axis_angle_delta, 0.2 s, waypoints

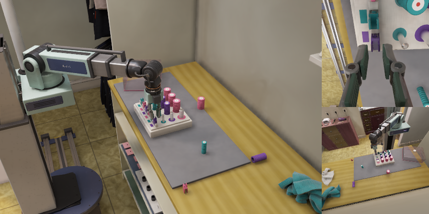R 466 -419 975, 0 0 -100, 100 0 0, 21. Base. Camera 71 -1564 1854, 29 77 -57, 93 -37 -3

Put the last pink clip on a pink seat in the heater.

position: -0.3 -4.1 2.5; rotation: -0.38 0.20 0.91 0.7
base: 0.0 -0.1 0.0
